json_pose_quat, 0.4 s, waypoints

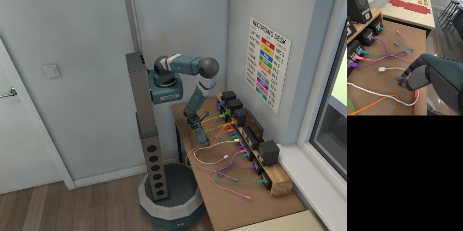R 241 -227 114, 46 19 -86, -21 -92 -32, 0, tips 17 36 124, 16 59 125, 7 45 63. Base. Camera -113 -1338 1219, 12 79 -60, 97 -21 -9
{"arm": {"position": [0.241, -0.227, 0.114], "rotation": [0.135, -0.955, 0.141, -0.223], "gripper": 0.000, "thumb": [0.017, 0.036, 0.124], "index": [0.016, 0.059, 0.125], "middle": [0.007, 0.045, 0.063]}, "base": [0.000, 0.000, 0.000]}

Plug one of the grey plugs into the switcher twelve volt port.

{"arm": {"thumb": [0.017, 0.044, 0.122], "index": [0.017, 0.052, 0.123]}, "base": [0.093, 0.000, 0.000]}
